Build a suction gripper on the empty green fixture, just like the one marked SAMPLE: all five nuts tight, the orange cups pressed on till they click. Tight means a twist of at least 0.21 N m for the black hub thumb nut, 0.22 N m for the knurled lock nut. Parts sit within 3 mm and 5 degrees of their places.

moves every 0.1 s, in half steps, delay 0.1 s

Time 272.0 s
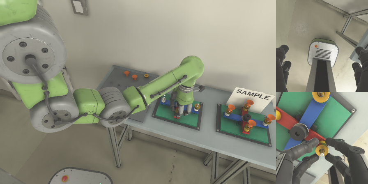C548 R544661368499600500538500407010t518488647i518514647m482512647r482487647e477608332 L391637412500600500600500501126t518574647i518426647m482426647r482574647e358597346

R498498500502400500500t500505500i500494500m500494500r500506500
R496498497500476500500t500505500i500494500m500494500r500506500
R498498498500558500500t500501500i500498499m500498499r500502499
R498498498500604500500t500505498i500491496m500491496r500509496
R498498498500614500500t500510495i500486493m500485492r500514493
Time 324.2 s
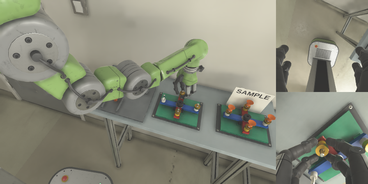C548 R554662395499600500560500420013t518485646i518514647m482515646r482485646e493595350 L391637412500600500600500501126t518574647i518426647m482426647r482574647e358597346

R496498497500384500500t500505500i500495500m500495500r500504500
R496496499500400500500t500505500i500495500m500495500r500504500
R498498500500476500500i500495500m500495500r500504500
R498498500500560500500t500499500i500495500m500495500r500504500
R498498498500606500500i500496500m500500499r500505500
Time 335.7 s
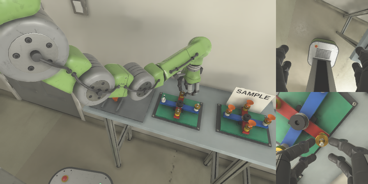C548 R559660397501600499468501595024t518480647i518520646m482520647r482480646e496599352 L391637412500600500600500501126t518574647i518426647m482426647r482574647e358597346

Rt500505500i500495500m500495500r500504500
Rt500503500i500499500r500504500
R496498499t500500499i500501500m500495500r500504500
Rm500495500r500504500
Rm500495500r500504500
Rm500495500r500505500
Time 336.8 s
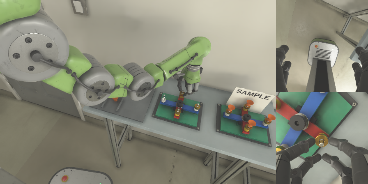C548 R559660397501600499468501595025t519480647i518521647m482507647r482492647e496599352 L391637412500600500600500501126t518574647i518426647m482426647r482574647e358597346

Rt500519492i500472487m500474484r500525485
Rt500531484i500458475m500461469r500539470
R498498498t500531483i500459474m500460467r500540468
R499504496t500525486i500463476m500461469r500539470
R499508496t500526485i500462475m500461468r500539469
R499512496t500526484i500461474m500460467r500540468
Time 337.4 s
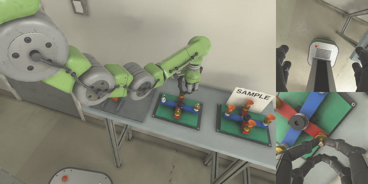C548 R559660397501600500468501595011t518487644i518514644m482504645r482495645e496599352 L391637412500600500600500501126t518574647i518426647m482426647r482574647e358597346

R499514496500504500500t500527484i500460473m500459466r500541467
R499516494500516500500
R499516492500530500500
R500516490500540500500
R500516490500542500500
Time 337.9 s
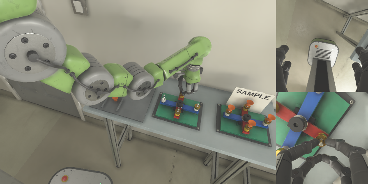C548 R559660397501600500478500597011t518487644i518514644m482504645r482495645e496599352 L390637412500600500600500501126t518574647i518426647m482426647r482574647e358597346

R498516489498542500500
R498516489498540498500
R497516491500526498500
R499516494500512500500
R499516494
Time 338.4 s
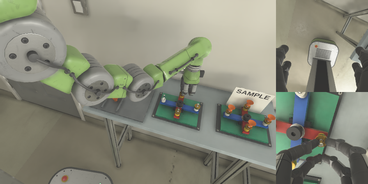C548 R559660395501600500508500600011t517487644i518514644m482504645r482495645e496600351 L390637412500600500600500501126t518574647i518426647m482426647r482574647e358597346

hold
Rm500460467r500540467
R499510496498498498500t502520489i500468482m500470478r500530478
R499504496498492498500t501506498i500488496m500494495r500507495
R498498498498490500500t501495502i500504502m500514501r500488501
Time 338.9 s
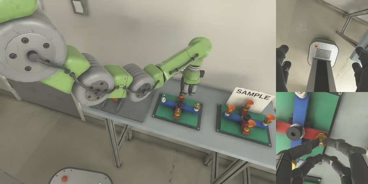C548 R559660395501600500507500600011t517487644i518514645m482504645r482495645e496600351 L390637412500600500600500501126t518574647i518426647m482426647r482574647e358597346

R498490498500492500500t501493503i500506502m500516502r500486502
R496476497500494498500t502492502i500508502
R489464504500490498500i500505501
R467458525500470498500t500499500
R447462546500448498500t500501500i500499500m500501500
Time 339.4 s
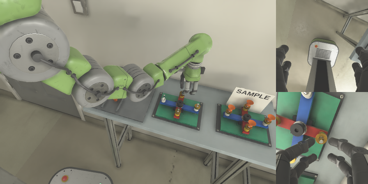C548 R558655396501600500497500600026t519479647i518520647m482519647r482481647e495600351 L391637412500600500600500501126t518574647i518426647m482426647r482574647e358597346

R431476559500430498500
R425486566500422498500t500501500
R423490570500420498500
R425490568503420496500m500499500
R423490566502420498500
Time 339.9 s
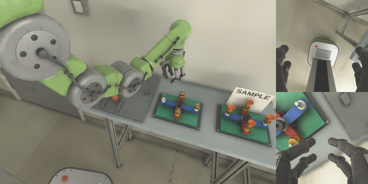C548 R540650413503600501437501578023t519480647i518519647m482520647r482481647e487600356 L391637412500600500600500501126t518574647i518426647m482426647r482574647e358597346

R423490566502418498500
R423488568504418499500
R423490570504420501500
R423494570504420501500
R428506564504424501500
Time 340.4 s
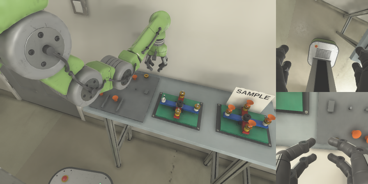C548 R521648431502600506401501517023t519480647i518519647m482519647r482481647e479599362 L391637412500600500600500501126t518574647i518426647m482426647r482574647e358597346

R448536544504444501500
R472562523502470500500
R489564506502488500500
R498546500
R499524496
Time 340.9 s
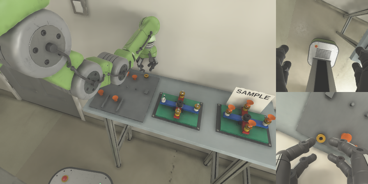C548 R511659440499600507402500481023t519480647i518519647m482519647r482481647e476599367 L391637412500600500600500501126t518574647i518426647m482426647r482574647e358597346

hold
R498498498
hold
hold
hold
R500498498
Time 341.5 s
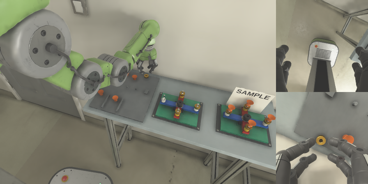C548 R511661440499600508402501481023t519480647i518519647m482519647r482481647e475600367 L391637412500600500600500501126t518574647i518426647m482426647r482574647e358597346

hold
hold
hold
R500516500
R500534500
R500546500
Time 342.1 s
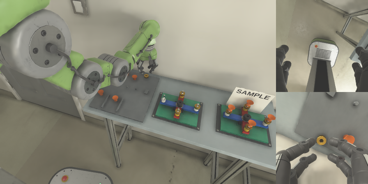C548 R512662440499600508402500481023t519480647i518519647m482519647r482481647e476600367 L391637412500600500600500501126t518574647i518426647m482426647r482574647e358597346

R500546500t500503500i500497500m500497500r500503500
R498536498t500505500i500495500m500495500r500505500
R498522498t500505500m500495500r500506500
R498510498t500505500i500495500m500495500r500506500
Rt500505500i500495500m500495500r500506500
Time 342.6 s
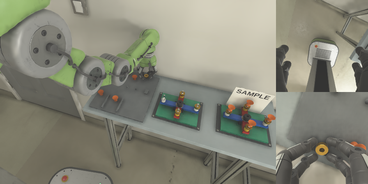C548 R512673440499600508402500482015t519485647i518516647m482515647r482484647e476600368 L391637412500600500600500501126t518574647i518426647m482426647r482574647e358597346

Rt500505500i500495500m500495500r500506500
Rt500505500i500495500m500495500r500506500
Rt500505500i500495500m500495500r500506500
Rt500505500i500495500m500494500r500505499
Rt500502499i500497499m500496498r500505498
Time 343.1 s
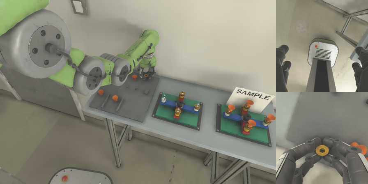C548 R512673440499600508402500482001t519493647i518509647m482509647r482492648e476600368 L391637412500600500600500501126t518574647i518426647m482426647r482574647e358597346

Rt500505497i500491496m500490495r500510495
Rt500509494i500485492m500485491r500516491
Ri500485492m500485492r500516491
R500496498t500510496i500485493m500484493r500517492
R498490498m500485493r500516492
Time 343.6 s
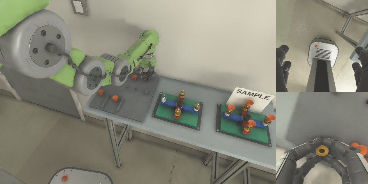C548 R512673440499600508402500482000t519495645i518507645m482506646r482495646e476600368 L391637412500600500600500501126t518574647i518426647m482426647r482574647e358597346

R498486498t499509496
R498484500
R498486500r500517492
hold
hold
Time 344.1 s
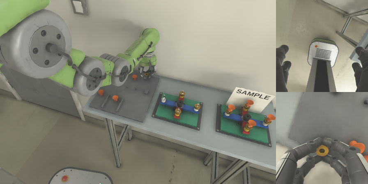C548 R512671440499600508402501481000t519495645i518507646m482506646r482495646e476600367 L391637412500600500600500501126t518574647i518426647m482426647r482574647e358597346

hold
R503492482500488500500
R510486465500472500500
R518476442500452500500
R525468427500436500500
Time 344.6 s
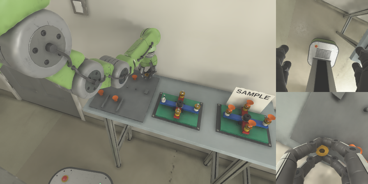C548 R513670437498600508404500473000t519495645i518507646m482506646r482495646e476602365 L391637412500600500600500501126t518574647i518426647m482426647r482574647e358597346

R529464414500426500500
R532462408500420500500
R533462406498416500500
R533462406498416500500
R533462406498416500500
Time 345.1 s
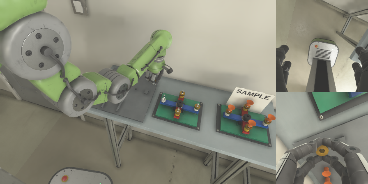C548 R521661416494600506440502420000t519495645i518507646m482506646r482495646e476605352 L391637412500600500600500501126t518574647i518426647m482426647r482574647e358597346

R533462406498418500500
R530464412498422500500
R526470421498430502500
R518486442498448502500
R510502465498470500500
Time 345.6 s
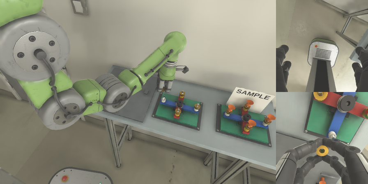C548 R529652394492600502505502400000t519495645i518507646m482506646r482495646e477602342 L391637412500600500600500501126t518574647i518426647m482426647r482574647e358597346

R503506484498486500500
hold
R498498498498500500500
hold
hold
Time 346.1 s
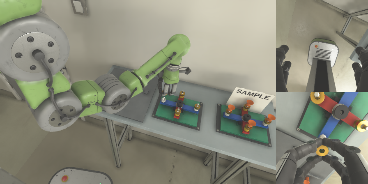C548 R531653389492600499519501402000t519495645i518507646m482506646r482495646e477601341 L391637412500600500600500501126t518574647i518426647m482426647r482574647e358597346

R498500498
R499504496
R499506496
R498506498
R498506500
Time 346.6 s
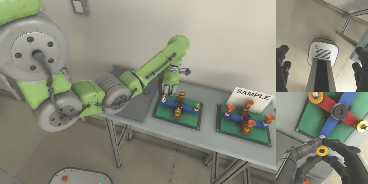C548 R531654389492600499519500402000t519495645i518507646m482506646r482495646e477601340 L391637412500600500600500501126t518574647i518426647m482426647r482574647e358597346

R498510500
R498514498
R498518498
R498518498
R496516497
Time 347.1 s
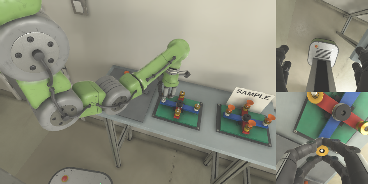C548 R531658389492600499519500402000t519495645i518507646m482506646r482495646e477603340 L391637412500600500600500501126t518574647i518426647m482426647r482574647e358597346

hold
R496502497
R498498500
hold
hold
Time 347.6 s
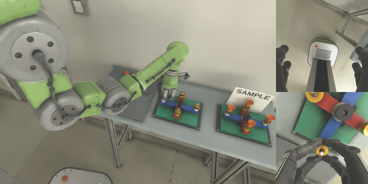C548 R531660389492600499519500402000t519495645i518507646m482506646r482495646e476604340 L391637412500600500600500501126t518574647i518426647m482426647r482574647e358597346

R498502498
R498504498500500498500
R496504497501500492500
R496500497502506486500
R496498497502542488500
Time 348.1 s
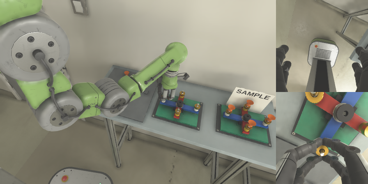C548 R531661389495600499519500402000t519495645i518507646m482506646r482495646e475605340 L391637412500600500600500501126t518574647i518426647m482426647r482574647e358597346

R496498497501584494500
R498498498500606498500
R500498500500610500500t500510495m500484492
R498498500500610500500
R498498498500612500500
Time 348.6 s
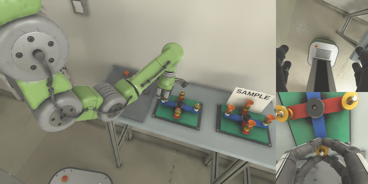C548 R531661389500600501437501423000t519495646i518506646m482506646r482495646e473609338 L391637412500600500600500501126t518574647i518426647m482426647r482574647e358597346

R498498498500610500500
R498498498500610500500
R498500498500610500500
R498500498498612500500
R498498498498612500500
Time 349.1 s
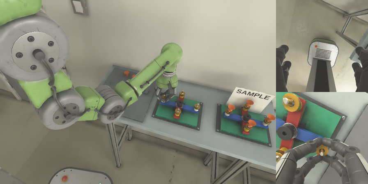C548 R531661389501600501400501500000t519495646i518506646m482506646r482495646e473611338 L391637412500600500600500501126t518574647i518426647m482426647r482574647e358597346

R498498498500610500500
R498498498500610500500
R498498498500610500500
R498498498500612500500
R498498498500612500500
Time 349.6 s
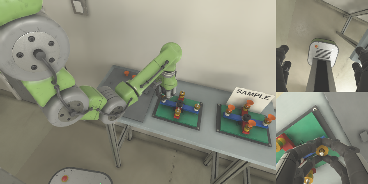C548 R531661389501600500445501583000t519495646i518506646m482506646r482495646e473613339 L391637412500600500600500501126t518574647i518426647m482426647r482574647e358597346

R498498498500610500500
R498498498500610500500
R498498498500610500500
R498498498500610500500
R498498498500610500500
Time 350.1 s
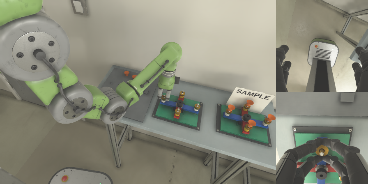C548 R531661389500600499539501592000t519495646i518506646m482506646r482495646e474615339 L391637412500600500600500501126t518574647i518426647m482426647r482574647e358597346

R498498498500612500500
R498498498500612498500
R498498500500606498500m500485492r500516492
R498498500502578500500t499505497i500491495m500490495r500510494
R498498498502548500500t499496500i500501499m500501499r500498499
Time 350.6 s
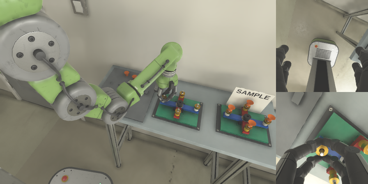C548 R531661389499600499599501517000t519495646i518506646m482506646r482495646e474616340 L391637412500600500600500501126t518574647i518426647m482426647r482574647e358597346

R498498498500532500500t499491501i500508501m500508501r500490501
R498498498500528500500t499491501i500510502m500509501r500490501
R496498499500526500500t500492501i500510502r500491501
R496498499500526500500t500497500i500505501
R498498500500524500500i500501500m500501500r500498500
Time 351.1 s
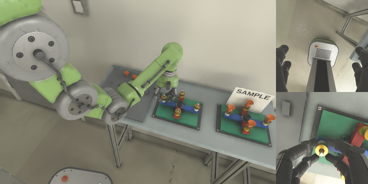C548 R531661389499600499600501490016t519484647i518516647m482515647r482485647e475616340 L391637412500600500600500501126t518574647i518426647m482426647r482574647e358597346

R498498498500518498500
R498498498500510498500
hold
hold
R496498497
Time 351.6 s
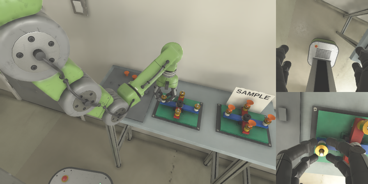C548 R531661389499600499598500481016t518484646i518516647m482515647r482484647e475617340 L391637412500600500600500501126t518574647i518426647m482426647r482574647e358597346

R496498497500490500500
R496498497500450500500
R496498497500410498500
R498498498500388498500
R498498500500384500500
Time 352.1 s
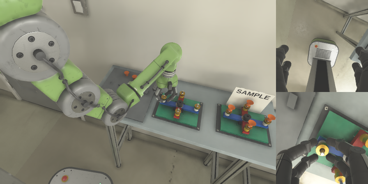C548 R530661388500600499597500524016t518484646i518516647m482515647r482484647e474617340 L391637412500600500600500501126t518574647i518426647m482426647r482574647e358597346

R498498500500384500500
R498498500500384500500
R498498498500384500500
R496498497500384500500
R498498498500386500500
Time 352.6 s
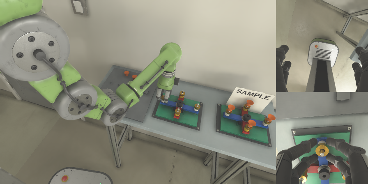C548 R530661388501600500529500596016t518484646i518516647m482515647r482484647e474617339 L391637412500600500600500501126t518574647i518426647m482426647r482574647e358597346

R498498498500386500500
R498498498500384500500
R498498500500384500500
R498498498500384500500
R498498498500384500500
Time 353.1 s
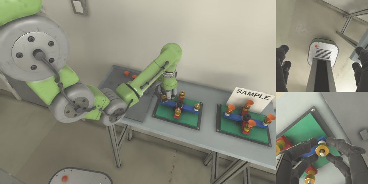C548 R531661388500600501433500574016t518484646i518516647m482515647r482484647e473616339 L391637412500600500600500501126t518574647i518426647m482426647r482574647e358597346

R498498500500384500500
R496498499500384500500
R496498497500384500500
R498498498500384498500
R498498498502386498500
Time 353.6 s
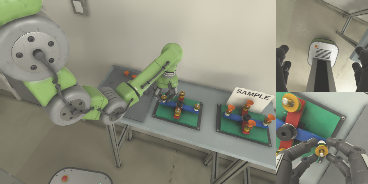C548 R530661388499600500402500480016t518484646i518516647m482515647r482484647e473614339 L391637412500600500600500501126t518574647i518426647m482426647r482574647e358597346

R498498500502386500500
R498498498500384500500
R498498498500384500500
R498498500500384500500
R496498499500384500500
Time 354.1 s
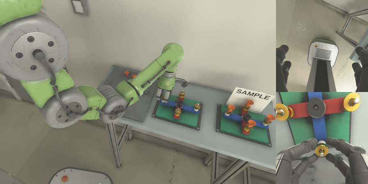C548 R531661388499600500476500403016t518484646i518516647m482515647r482484647e474611339 L391637412500600500600500501126t518574647i518426647m482426647r482574647e358597346

R496498499500384500500
R498498498500384498500t500503500i500496500m500496500r500504500
R498498498502384500500t500505500i500494500m500495500r500505500
R498496498502384500500m500495500r500505500
R498498498500386500500t500505500i500494500m500494500r500505500e500494500
